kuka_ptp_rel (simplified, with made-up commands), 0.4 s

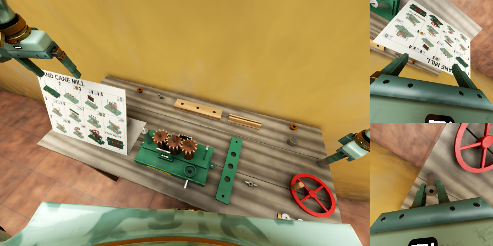R joints 58 80 -82 80 108 -73 -8, 370 -571 77, -2 -1 -100, -49 87 0, 25. L joints 122 69 -112 96 128 -103 58, 483 425 340, 15 1 -99, -1 100 1, 110. Torso joints 376. Base. Camera 124 4 622, 57 4 -82, 6 -100 0

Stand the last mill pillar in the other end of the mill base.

R: PTP_REL {A1 1.19, A2 1.57, A3 0.77, A4 2.83, A5 0.34, A6 -2.49, A7 2.23}
R: GRIP(19.9)
L: PTP_REL {A1 0.02, A2 0.10, A3 0.01, A4 0.06, A5 -0.01, A6 -0.01, A7 -0.03}
